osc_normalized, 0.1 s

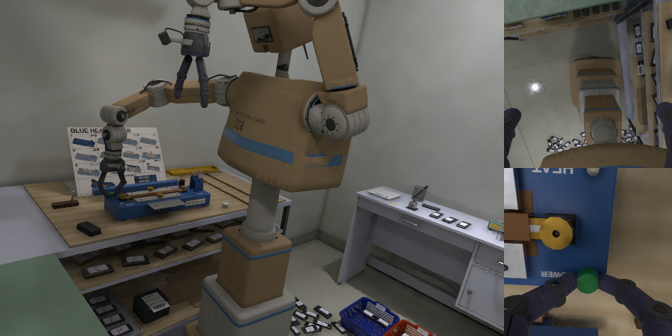R 371 -471 84, -1 -5 -100, 99 14 -1, 16, tips 0 -17 145, 0 15 146. L 340 59 526, 0 0 -100, 0 -100 0, 126, tips 0 75 146, 0 -74 147. Base. Camera 728 846 600, -59 -77 -25, -81 57 15

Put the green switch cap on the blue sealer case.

[0.000, -0.005, 0.005, 0.000, 0.000, 0.000, 0.98, 0.000, -0.031, 0.013, 0.000, 0.044, 0.012, 0.000, 0.000, 0.000, 0.000, 0.000, 0.000, -1.00, 0.000, 0.000, 0.000, 0.000, 0.000, 0.000, 0.000, 0.000, 0.000]
